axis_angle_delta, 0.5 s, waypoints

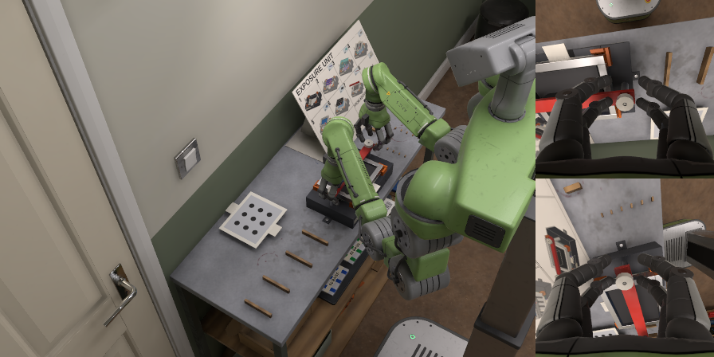R 450 -312 116, -1 0 -100, -97 23 0, 36, tips 18 -26 146, 18 26 147, -18 26 147, -18 -25 146. L 437 -69 118, 0 0 -100, 15 99 0, 36, tips 19 26 147, 18 -26 146, -18 -26 147, -18 26 147. Base. Camera -134 942 1562, 41 -50 -76, -82 -56 -7

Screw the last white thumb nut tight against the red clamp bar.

right position: 2.0 0.6 0.2; rotation: 0.00 0.00 1.00 68.8; gripper: 3.5; thumb: 0.0 0.0 0.0; index: 0.0 0.0 0.0; middle: 0.0 0.0 0.0; ring: 0.0 0.0 0.0
left position: 1.0 -1.8 0.0; rotation: 0.00 0.00 1.00 69.2; gripper: 3.6; thumb: 0.0 0.0 0.0; index: 0.0 0.0 0.0; middle: 0.0 0.0 0.0; ring: 0.0 0.0 0.0
base: 0.1 0.0 0.0
